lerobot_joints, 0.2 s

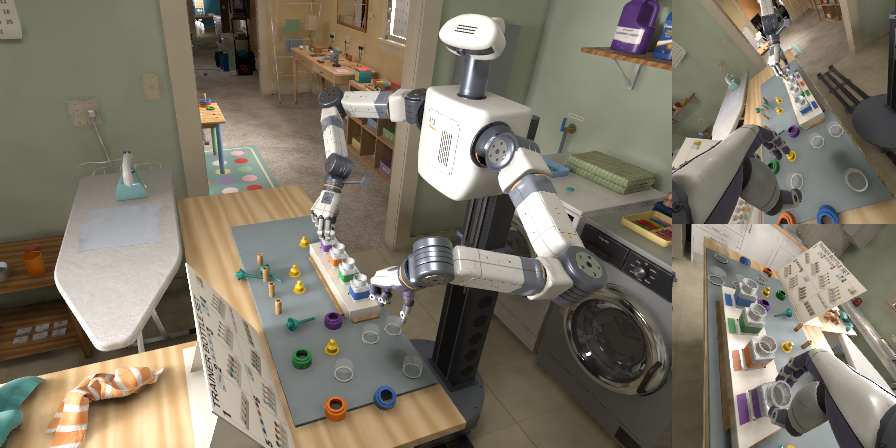R joints 78 56 -112 127 37 -41 46, 414 -128 114, -1 -1 -100, 68 73 -2, 30, tips 16 23 124, 25 68 126, 6 67 125, -10 43 56, -22 42 51. L joints 19 65 -8 98 101 -90 -65, 450 385 228, 1 0 -100, -17 99 0, 50, tips 15 -14 125, 24 -79 126, 6 -79 126, -10 -40 66, -21 -39 59. Torso joints 831. Base. Camera 849 1027 866, -32 -80 -50, -94 35 4
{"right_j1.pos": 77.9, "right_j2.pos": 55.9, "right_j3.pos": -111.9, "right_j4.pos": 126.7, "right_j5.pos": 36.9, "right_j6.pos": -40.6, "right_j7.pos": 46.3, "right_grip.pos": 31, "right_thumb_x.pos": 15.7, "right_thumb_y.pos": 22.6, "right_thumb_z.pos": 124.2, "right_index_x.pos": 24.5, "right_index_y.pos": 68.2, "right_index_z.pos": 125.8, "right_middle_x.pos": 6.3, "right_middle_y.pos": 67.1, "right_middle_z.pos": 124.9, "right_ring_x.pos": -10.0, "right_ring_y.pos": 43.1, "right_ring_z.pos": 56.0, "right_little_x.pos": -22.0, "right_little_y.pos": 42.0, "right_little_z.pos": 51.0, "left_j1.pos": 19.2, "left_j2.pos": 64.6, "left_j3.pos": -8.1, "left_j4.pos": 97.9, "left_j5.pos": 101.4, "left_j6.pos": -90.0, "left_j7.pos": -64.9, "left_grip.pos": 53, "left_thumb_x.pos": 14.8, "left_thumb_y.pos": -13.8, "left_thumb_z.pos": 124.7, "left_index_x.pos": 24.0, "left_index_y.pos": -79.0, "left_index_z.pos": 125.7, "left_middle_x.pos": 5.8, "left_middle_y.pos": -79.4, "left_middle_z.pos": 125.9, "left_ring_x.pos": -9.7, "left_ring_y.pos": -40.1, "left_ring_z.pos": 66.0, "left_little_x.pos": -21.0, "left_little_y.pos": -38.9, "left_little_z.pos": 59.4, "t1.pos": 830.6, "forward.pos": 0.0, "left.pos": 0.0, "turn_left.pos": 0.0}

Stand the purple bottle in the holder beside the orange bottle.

{"right_j1.pos": 77.9, "right_j2.pos": 55.9, "right_j3.pos": -111.9, "right_j4.pos": 126.7, "right_j5.pos": 36.8, "right_j6.pos": -40.7, "right_j7.pos": 46.4, "right_grip.pos": 17, "right_thumb_x.pos": 15.7, "right_thumb_y.pos": 25.0, "right_thumb_z.pos": 123.7, "right_index_x.pos": 24.0, "right_index_y.pos": 67.2, "right_index_z.pos": 125.3, "right_middle_x.pos": 6.3, "right_middle_y.pos": 66.6, "right_middle_z.pos": 124.4, "right_ring_x.pos": -10.1, "right_ring_y.pos": 43.3, "right_ring_z.pos": 55.8, "right_little_x.pos": -21.3, "right_little_y.pos": 41.2, "right_little_z.pos": 50.8, "left_j1.pos": 19.2, "left_j2.pos": 64.6, "left_j3.pos": -8.1, "left_j4.pos": 97.8, "left_j5.pos": 101.4, "left_j6.pos": -90.0, "left_j7.pos": -64.9, "left_grip.pos": 53, "left_thumb_x.pos": 14.9, "left_thumb_y.pos": -13.1, "left_thumb_z.pos": 124.7, "left_index_x.pos": 24.0, "left_index_y.pos": -78.8, "left_index_z.pos": 125.7, "left_middle_x.pos": 5.8, "left_middle_y.pos": -80.2, "left_middle_z.pos": 125.8, "left_ring_x.pos": -9.8, "left_ring_y.pos": -40.9, "left_ring_z.pos": 65.4, "left_little_x.pos": -20.7, "left_little_y.pos": -38.9, "left_little_z.pos": 59.4, "t1.pos": 830.4, "forward.pos": 0.0, "left.pos": 0.0, "turn_left.pos": 0.0}
